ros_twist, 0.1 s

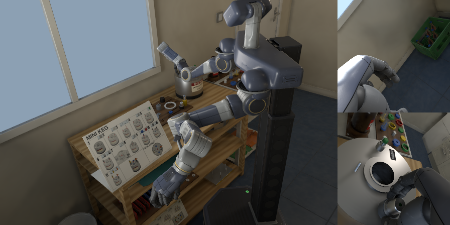R 304 -685 195, 0 0 -100, -98 -19 0, 28, tips 16 24 124, 23 67 125, 7 68 125, -10 43 56, -22 42 51. L 445 501 258, 0 0 -100, -95 -33 0, 45, tips 15 -17 124, 24 -76 126, 7 -77 125, -10 -40 66, -21 -39 60. Base. Camera 406 1125 979, 1 -85 -52, -100 4 -8

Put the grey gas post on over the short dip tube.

right_twist: {linear: {x: 0.005, y: 0.010, z: -0.008}, angular: {x: 0.01, y: 0.01, z: 0.15}}
right_gripper: {position: 0.013}
right_thumb: {thumb_x: 0.003, thumb_y: -0.043, thumb_z: 0.012}
right_index: {index_x: 0.006, index_y: 0.030, index_z: 0.007}
right_middle: {middle_x: -0.007, middle_y: 0.026, middle_z: 0.016}
right_ring: {ring_x: 0.000, ring_y: 0.000, ring_z: 0.000}
right_little: {little_x: 0.000, little_y: 0.000, little_z: 0.000}
left_twist: {linear: {x: 0.000, y: 0.000, z: 0.000}, angular: {x: 0.00, y: 0.00, z: 0.00}}
left_gripper: {position: 0.044}
left_thumb: {thumb_x: 0.000, thumb_y: 0.000, thumb_z: 0.000}
left_index: {index_x: 0.000, index_y: 0.000, index_z: 0.000}
left_middle: {middle_x: 0.000, middle_y: 0.000, middle_z: 0.000}
left_ring: {ring_x: 0.000, ring_y: 0.000, ring_z: 0.000}
left_little: {little_x: 0.000, little_y: 0.000, little_z: 0.000}
cmd_vel: {linear: {x: 0.000, y: 0.000}, angular: {z: 0.00}}
